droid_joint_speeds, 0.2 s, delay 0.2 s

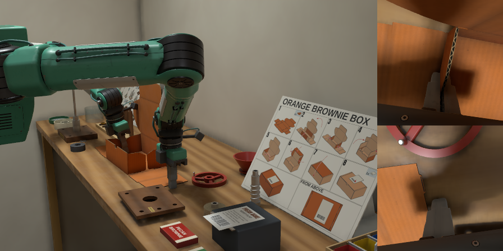R joints 96 35 -125 109 -96 58 -108, 514 -173 12, 0 0 -100, 4 -100 0, 0. L joints 84 49 -112 119 -120 67 -99, 504 214 21, 22 1 -98, 3 -100 0, 2. Torso joints 715. Base. Camera -31 -1345 521, 45 86 -24, 88 -47 -3

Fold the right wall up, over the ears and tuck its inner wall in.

[0.03, -0.03, 0.03, 0.02, 0.03, 0.03, 0.04, 1.00, 0.00, 0.01, 0.00, 0.01, 0.00, 0.00, 0.00, 1.00, 0.000, 0.000, 0.000, 0.00]
